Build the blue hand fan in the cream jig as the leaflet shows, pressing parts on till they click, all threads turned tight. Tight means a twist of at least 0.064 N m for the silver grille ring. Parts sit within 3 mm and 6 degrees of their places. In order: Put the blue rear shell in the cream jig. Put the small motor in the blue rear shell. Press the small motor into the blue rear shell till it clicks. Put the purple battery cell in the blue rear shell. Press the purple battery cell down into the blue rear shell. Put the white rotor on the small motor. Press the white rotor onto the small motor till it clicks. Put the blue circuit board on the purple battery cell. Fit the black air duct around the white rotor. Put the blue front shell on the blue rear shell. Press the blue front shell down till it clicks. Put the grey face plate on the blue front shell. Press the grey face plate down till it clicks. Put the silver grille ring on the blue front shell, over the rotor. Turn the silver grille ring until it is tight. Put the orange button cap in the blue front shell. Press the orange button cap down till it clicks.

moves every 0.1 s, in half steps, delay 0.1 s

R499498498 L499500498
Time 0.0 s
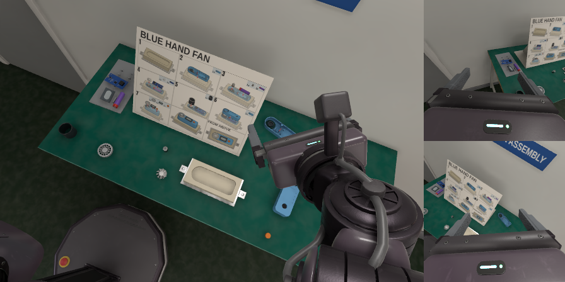C567 R532586299501561579594471521110e497550175 L352630357559548565573502432110e292628248

B500497500
L499498498 B501489499
B501477498
B501466497
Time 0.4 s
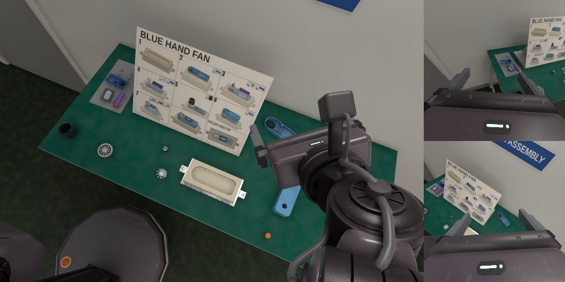C567 R534586299502561579593471521110e499550174 L354631357559548565573501432110e294628248

B502456496
R507502493 B502449495
B502445495
B502442494
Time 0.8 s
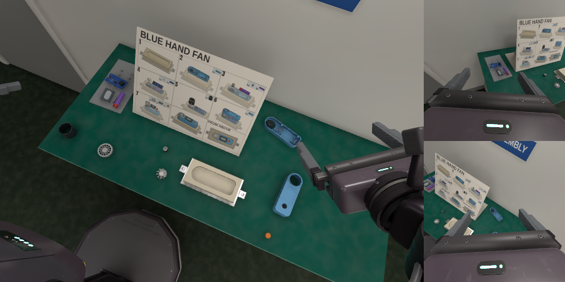C567 R556586290502561579594472519110e516550167 L376630351560548564572502431110e311628244

B503442494
B502444495
B502448496
B502455496
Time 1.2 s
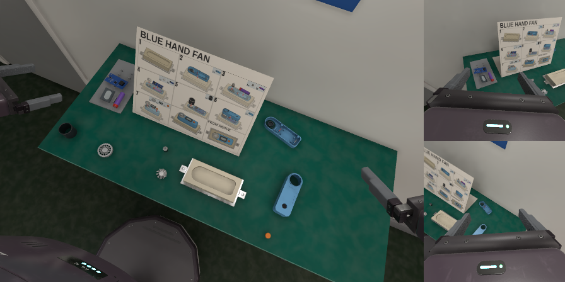C567 R581586280503561579594472518110e539550157 L402630343561548563571502430110e336628237

B502463496
B501473497
B501483498
hold
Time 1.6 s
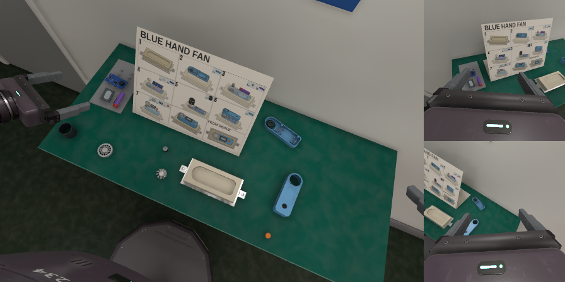C567 R596587273504561579594472517110e555550151 L418630339562548562570502429110e353628233

hold
R493500501 B500500500
R494514511499496501500
R497534523498492504460
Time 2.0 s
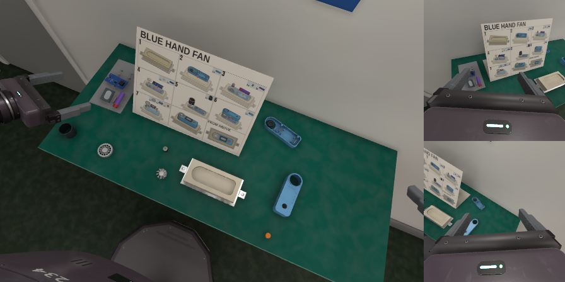C567 R595586274504561579594471517110e556550150 L418630339562548562570501429110e354628232

R492558538497488506460
R482572550494484506460
R476576559494482506500
R476578559494482506500
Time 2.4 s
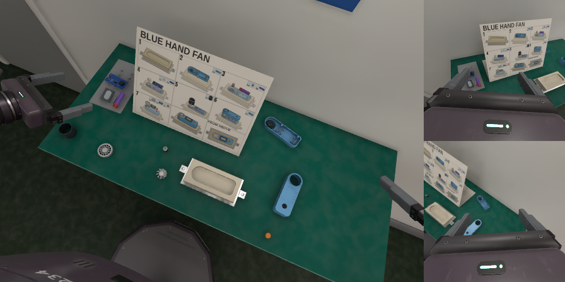C567 R593600283493564577593476528107e565552157 L419630339562548562570502429110e354628232

R477578557493484504464
R479580556491484505500
R479580556493484504500
R480578558493484504500
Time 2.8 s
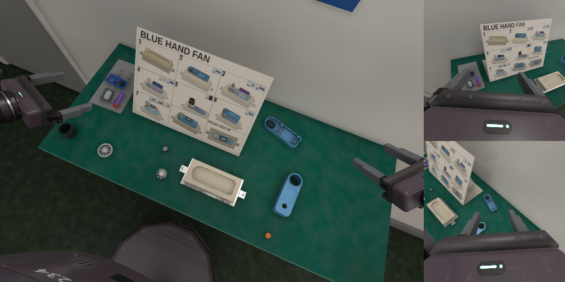C567 R589618297480568571589482541064e579564172 L419630339562548562570502429110e354628232

R480578555493484504500e529642594
R476580556491482503500e512614599
R475578557491482503500
R476578559491482503500
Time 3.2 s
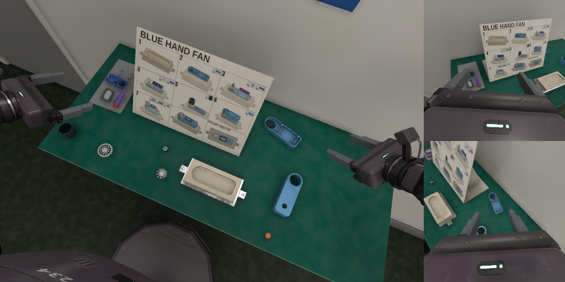C567 R585636309469571564583488554064e585591191 L419630339562548562570502429110e354628232

R477580557492482500500
R477578557492484500500
R479578556490484501500e481512601
R479580556492484500500e476502606
